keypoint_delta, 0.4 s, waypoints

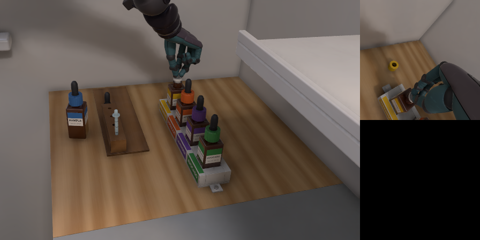R 21 398 867, 0 100 0, 68 0 73, 0, tips 15 41 125, 24 52 126, 6 53 125, -10 40 66, -22 39 59. Base. Camera 534, 4 53 85, 100 -7 0

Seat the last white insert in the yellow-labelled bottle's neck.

R500519500t500509497i499495498m500497498r500500495l501501498 B500500500
